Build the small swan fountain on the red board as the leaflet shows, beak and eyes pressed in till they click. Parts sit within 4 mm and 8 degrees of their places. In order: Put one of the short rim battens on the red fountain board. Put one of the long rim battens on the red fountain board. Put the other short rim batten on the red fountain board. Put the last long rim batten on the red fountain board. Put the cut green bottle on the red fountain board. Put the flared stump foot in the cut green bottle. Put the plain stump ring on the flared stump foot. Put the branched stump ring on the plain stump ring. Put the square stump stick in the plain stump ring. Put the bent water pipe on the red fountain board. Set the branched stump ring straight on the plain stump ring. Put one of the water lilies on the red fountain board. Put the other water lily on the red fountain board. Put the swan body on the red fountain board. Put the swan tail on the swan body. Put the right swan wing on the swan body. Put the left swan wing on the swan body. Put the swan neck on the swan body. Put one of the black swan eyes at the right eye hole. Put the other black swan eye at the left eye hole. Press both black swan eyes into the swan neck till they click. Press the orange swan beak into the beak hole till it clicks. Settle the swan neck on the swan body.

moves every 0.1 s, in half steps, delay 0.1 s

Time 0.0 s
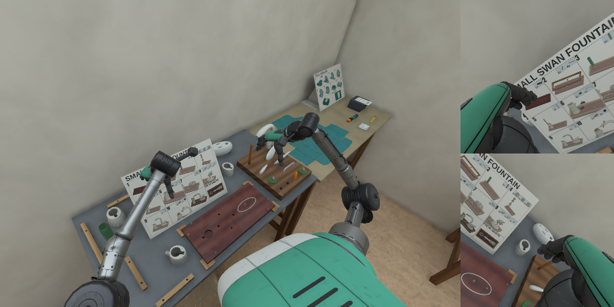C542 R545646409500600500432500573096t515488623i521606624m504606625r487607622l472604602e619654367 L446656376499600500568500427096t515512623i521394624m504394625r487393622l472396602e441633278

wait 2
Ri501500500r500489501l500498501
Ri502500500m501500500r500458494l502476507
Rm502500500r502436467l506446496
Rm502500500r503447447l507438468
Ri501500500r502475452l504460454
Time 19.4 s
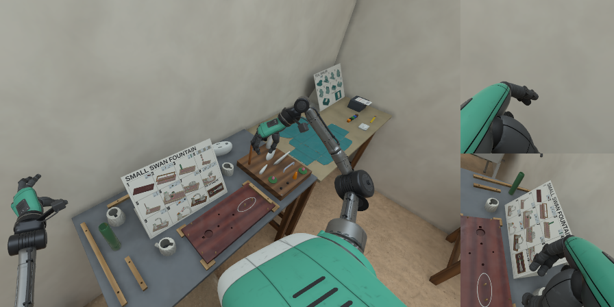C542 R539642412500600499400500495031t515523625i523569625m506570625r490540566l478539560e612644371 L357652364489560579573559466096t515512623i524395624m506394625r490460566l479461560e423650245

L506498502508498484500
L502498502504500492500
hold
hold
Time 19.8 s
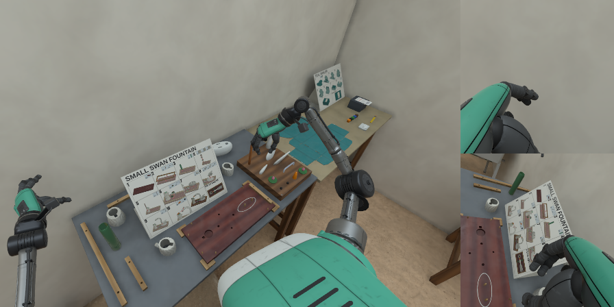C542 R539642412500600499400500495031t515523625i523569625m506570625r490540566l478539560e612644371 L358652364496556583580552469096t515512623i524395624m506394625r490460566l479461560e423651246

hold
hold
L518500488496492496500t500498501i500505501m500502500e495494476
L535500475492482490500t500493501i500511501m500508500e493498458
L547496465490474486500t500489501i500514501m500512500e495504454
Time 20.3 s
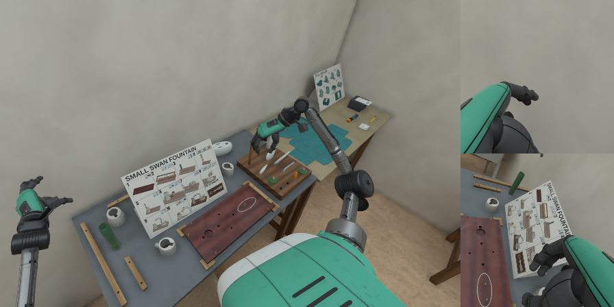C542 R539643412500600499400500495031t515523625i523569625m506570625r490540566l478539560e612644371 L360653363493558581582549471096t515511623i524398625m506395625r490460566l479461560e423650244

L555496461488470484500t500488501i500512500m500512500
L557496458488470484500t500488500i500511500m500512500
L557498460486470482500t500488500i500511500m500512500
L555502463486468482500t500488500i500511500m500512500
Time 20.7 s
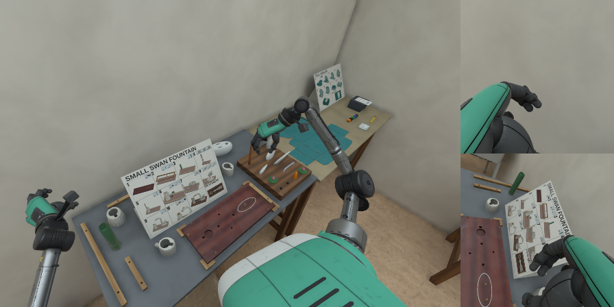C542 R539642412500600499400500495031t515523625i523569625m506570625r490540566l478539560e612644371 L372652354483566574592538487070t515497624i524414626m506410625r490460566l479461560e422651235

L553508463486468482500t500487500i500511500m500512500
L549516465486470482500t500489500i500506500m500512500e500484508
L543526469483470480500t500490500i500505500m500505500
L535538473483470480500t500498500i500504500m500505500
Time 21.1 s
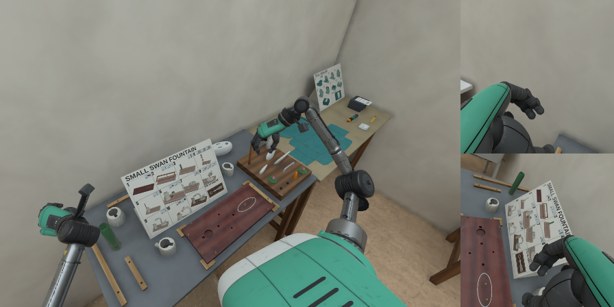C542 R539642412500600499400500495031t515523625i523569625m506570625r490540566l478539560e612644371 L382655345476575562597525507042t515482624i524425626m506425625r490460566l479461560e422648234

L531548475484470482500t500497500
L525560479484470482500
L520568481485470480500t501489498i499506499m500506499r500499498l500499498
L512578484485470480500t500498500i500501500m500501500r500499500l500499500e505512536
